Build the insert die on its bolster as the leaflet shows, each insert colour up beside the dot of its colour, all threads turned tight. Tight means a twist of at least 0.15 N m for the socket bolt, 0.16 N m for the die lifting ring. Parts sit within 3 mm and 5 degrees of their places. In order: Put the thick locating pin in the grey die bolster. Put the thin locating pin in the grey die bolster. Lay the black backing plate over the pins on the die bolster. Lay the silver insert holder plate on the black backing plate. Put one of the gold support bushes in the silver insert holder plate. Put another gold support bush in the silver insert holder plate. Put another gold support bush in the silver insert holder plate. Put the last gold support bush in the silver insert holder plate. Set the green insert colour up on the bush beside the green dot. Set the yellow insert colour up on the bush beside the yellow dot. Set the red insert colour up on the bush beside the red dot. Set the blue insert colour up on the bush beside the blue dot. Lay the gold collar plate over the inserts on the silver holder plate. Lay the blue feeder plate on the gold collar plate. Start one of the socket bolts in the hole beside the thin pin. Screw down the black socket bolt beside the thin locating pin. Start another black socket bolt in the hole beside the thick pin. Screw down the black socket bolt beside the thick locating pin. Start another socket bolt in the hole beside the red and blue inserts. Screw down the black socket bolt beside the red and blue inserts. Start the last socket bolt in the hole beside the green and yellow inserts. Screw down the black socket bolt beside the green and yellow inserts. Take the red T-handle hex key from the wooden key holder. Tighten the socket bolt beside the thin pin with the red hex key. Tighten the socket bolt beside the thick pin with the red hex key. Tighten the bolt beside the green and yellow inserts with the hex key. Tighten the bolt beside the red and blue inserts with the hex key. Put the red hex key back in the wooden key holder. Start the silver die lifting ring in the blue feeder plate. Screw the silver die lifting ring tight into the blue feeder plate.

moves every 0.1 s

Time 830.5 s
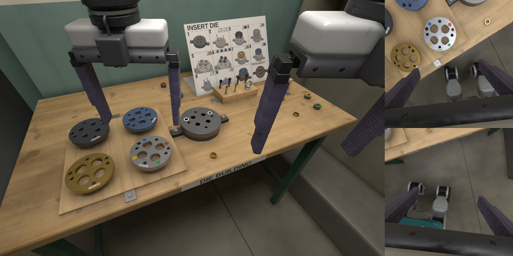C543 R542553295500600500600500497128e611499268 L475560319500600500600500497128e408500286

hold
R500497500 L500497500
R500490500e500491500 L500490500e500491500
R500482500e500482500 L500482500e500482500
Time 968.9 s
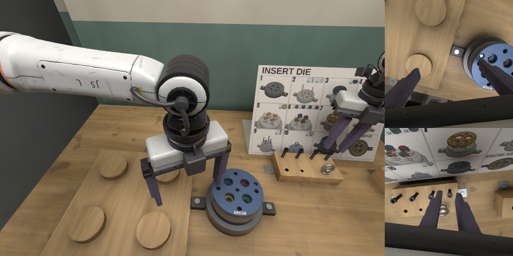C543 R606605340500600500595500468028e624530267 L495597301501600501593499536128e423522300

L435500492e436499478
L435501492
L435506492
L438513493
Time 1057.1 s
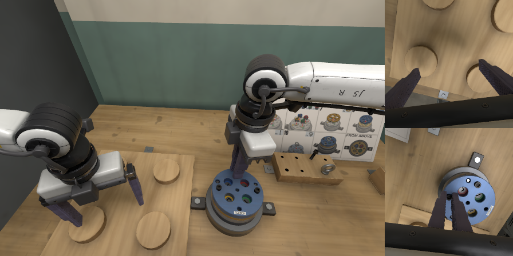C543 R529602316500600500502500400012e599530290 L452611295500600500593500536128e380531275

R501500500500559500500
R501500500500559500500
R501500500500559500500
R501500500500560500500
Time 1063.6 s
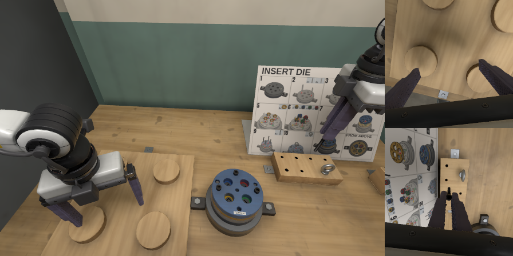C543 R590587337500600501489501401012e622527269 L452611295500600500593500536128e380531275

R462475474499451500500
R460488472499447500500
R459496473499446501500
R459500473499446501500
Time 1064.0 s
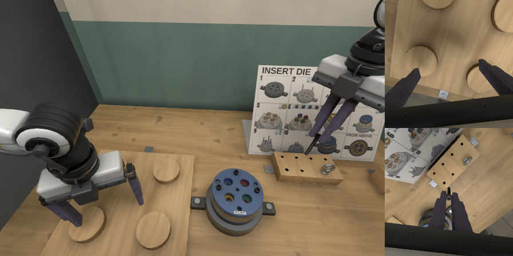C543 R574579325500600501562500421012e622524269 L452611295500600500593500536128e380531275

R458501472499447500500e495499507
R458501472500447500500e491496510
R459500473500446501500e489497512
R459500473499446501500e486498515
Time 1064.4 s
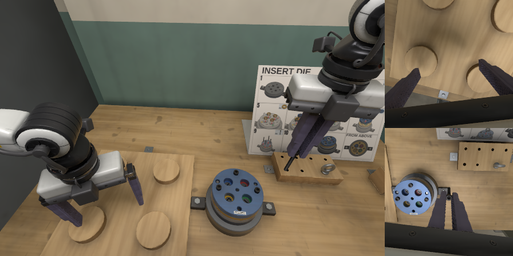C543 R556579313500600501600500491012e618523273 L452611295500600500593500536128e380531275

R459500473499446500500e483498518
R459500472499446500500e479498520
R459500473500447500500e477499521
R462504475500451501500e476501520
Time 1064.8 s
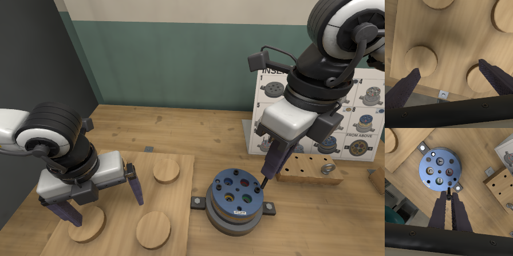C543 R538579301501600500574499567012e609522282 L452611295500600500593500536128e380531275

R467508478499457501500e477503518
R478512485499471500500
R488513492500484500500
R495509497500493501500
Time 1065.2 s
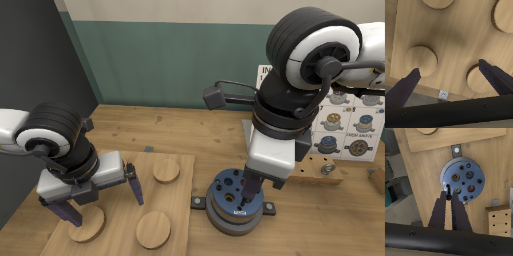C543 R527584294501600500536500593012e602524288 L452611295500600500593500536128e380531275

R499503499
hold
hold
R500500500500497500500
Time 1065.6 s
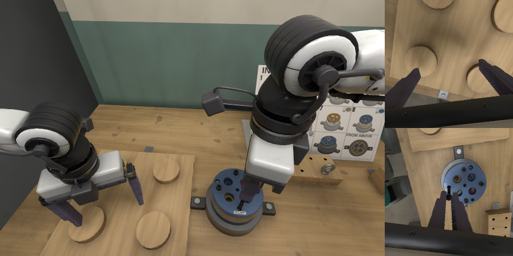C543 R527585293500600500534500594012e602525288 L452611295500600500593500536128e380531275

R500501500500493500500
R500504500500492500500
R500507500500494500500
R500513500500496500500
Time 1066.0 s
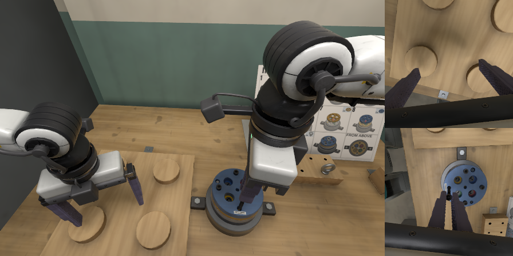C543 R527587293500600500525500597012e602526288 L452611295500600500593500536128e380531275

R500518500
R500520500
R500520500
R500520500
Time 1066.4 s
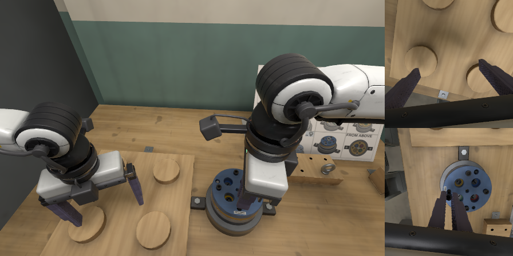C543 R527595293500600499523501597012e602531288 L452611295500600500593500536128e380531275

R500519500
R500515500
R500510500
R500504500
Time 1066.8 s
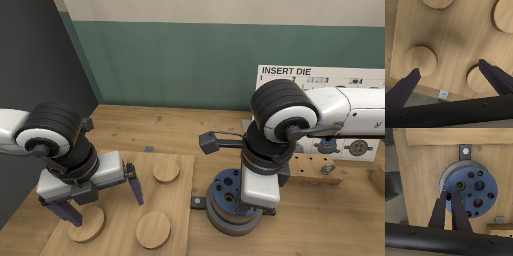C543 R527601293500600499523501597012e602535289 L452611295500600500593500536128e380531275

hold
hold
R500501500500525500500e499497500
R500501500500550500500
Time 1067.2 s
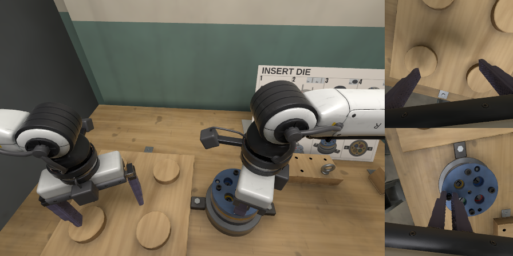C543 R527602293500600500537500593012e602534289 L452611295500600500593500536128e380531275

R500501501500559500500
R500501501500559500500e498496500
R500501501500559500500
R500501501500560500500
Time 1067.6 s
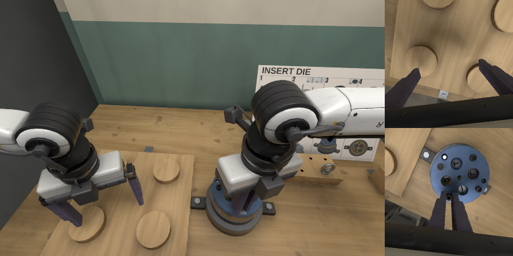C543 R527602293500600500598500519012e602533289 L452611295500600500593500536128e380531275

R500501501500560500500
R500501501500559500500
R500501501500559500500e499496500
R500501501500560500500
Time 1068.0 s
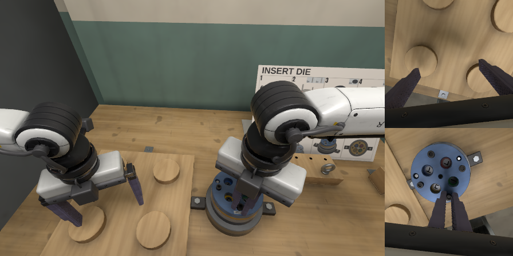C543 R527602293500600500576500435012e602532289 L452611295500600500593500536128e380531275

R501501501500560500500
R501501501500559500500
R501501501500559500500e498496500
R501501501500559500500
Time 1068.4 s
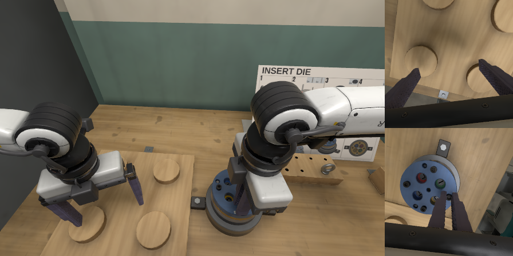C543 R527602294500600500497500400012e602531288 L452611295500600500593500536128e380531275

R501501500500560500500
R501501500500560500500
R501501500500559500500e498496500
R501501500500559500500
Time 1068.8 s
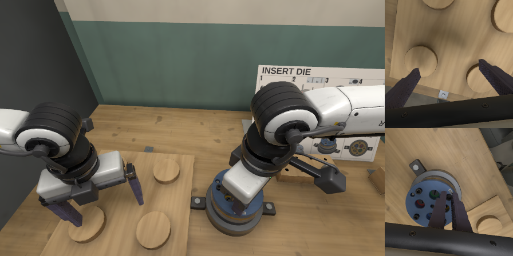C543 R527602294500600501420500440012e602530288 L452611295500600500593500536128e380531275

R501501500500559500500
R500501500500559500500
R500501500499559500500e499495500
R500501500499560500500
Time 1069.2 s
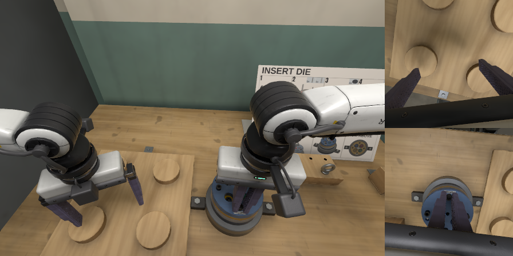C543 R527602294500600500403500524012e602528288 L452611295500600500593500536128e380531275

R500501500500560500500
R500501500500559500500
R500501500500559500500
R500501500500555500510e498496500
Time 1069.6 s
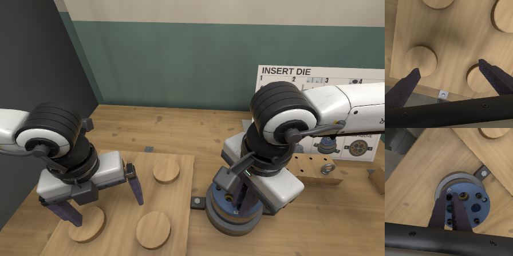C543 R527602294500600500458500591012e602527288 L452611295500600500593500536128e380531275

R500501500500534500508
R500501500500512500500
hold
hold
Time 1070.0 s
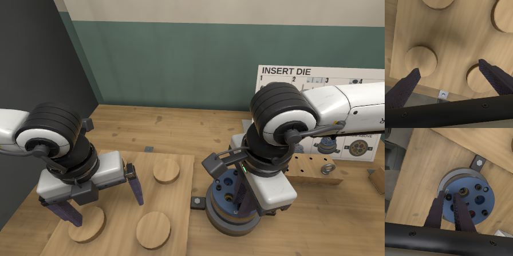C543 R527602293500600500477500597020e601527288 L452611295500600500593500536128e380531275

hold
hold
hold
R500500500500475500500
R500500500500451500500
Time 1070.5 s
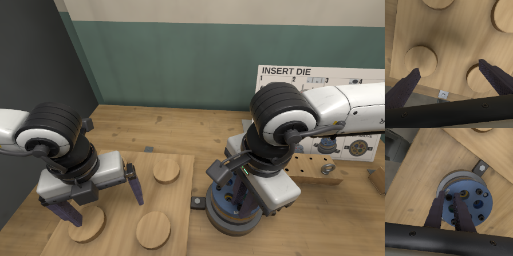C543 R527602293500600500453500588020e601527288 L452611295500600500593500536128e380531275

R500500500500442500500
R500500500500441500500e500501500
R500500500500441500500
R500500500500441500500
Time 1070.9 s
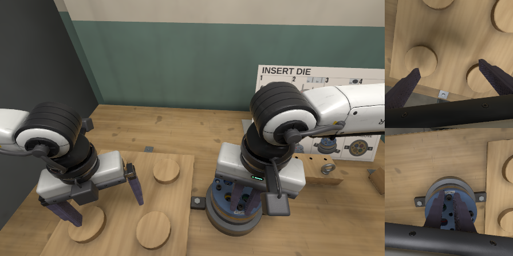C543 R527602293500600500402500519020e602528288 L452611295500600500593500536128e380531275

R500500500500441500500
R500500501500441500500
R500500501500440500500e500500500
R500500500500440500500
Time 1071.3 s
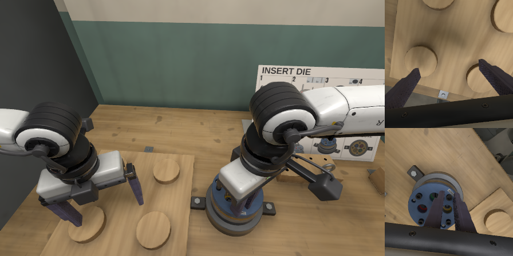C543 R527602294500600500424500435020e602530288 L452611295500600500593500536128e380531275

R500500500500441500500
R500500500500441500500
R500500500500441500500
R500500499500441500500e500500500
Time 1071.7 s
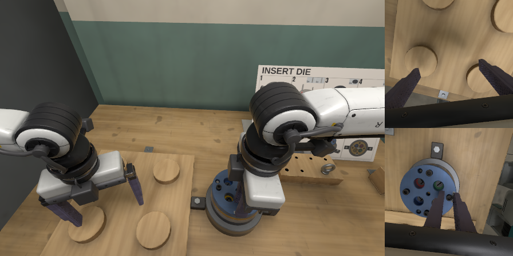C543 R527602293500600500502500400020e602531289 L452611295500600500593500536128e380531275

R500500500500441500500
R500500500500441500500
R500500500500441500500
R500499500500441500500
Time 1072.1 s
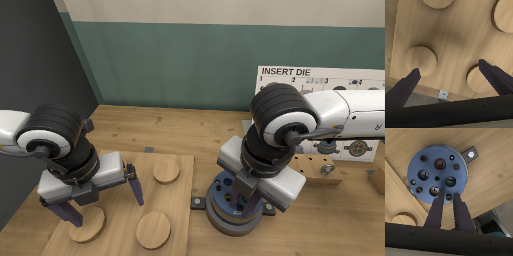C543 R527603293500600500572500431020e602533288 L452611295500600500593500536128e380531275

R500500500500441500500e499501500
R500500500500440500500
R500500500500440500500
R500500500500441499500
